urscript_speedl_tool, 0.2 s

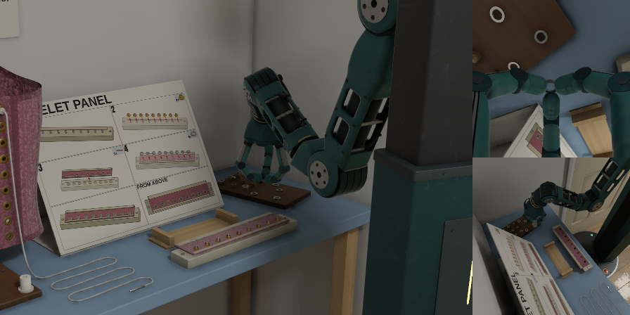R 76 579 1658, -1 100 1, -21 1 -98, 10, tips 0 -14 137, 11 7 137, -11 6 136. Base. Camera 1391, 1 30 95, 100 -3 0

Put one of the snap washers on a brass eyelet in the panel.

speedl(in_tool([0.099, 0.226, 0.003, 0.00, 0.02, 0.09]), a=5)
rq_move(255)
set_thumb([0.000, 0.000, 0.000])
set_index([0.000, 0.000, 0.000])
set_middle([0.000, 0.000, 0.000])
set_base([0.000, 0.000, 0.00])
